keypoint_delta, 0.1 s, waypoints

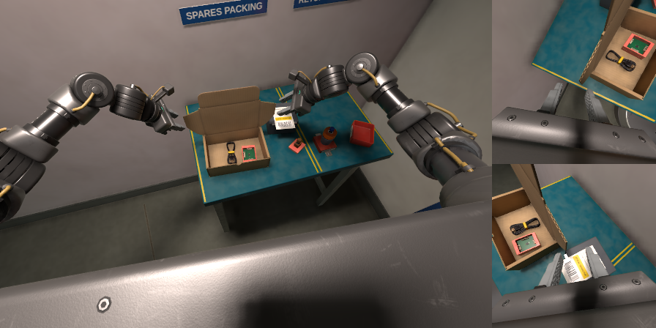R 131 575 563, -55 77 32, 19 -25 95, 44. L -237 574 492, 29 85 43, 48 26 -84, 44. Base. Camera 742, 0 87 49, 100 0 0

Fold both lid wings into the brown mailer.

R483507495500499505503498504 L515506504500500500500499500 B500500500
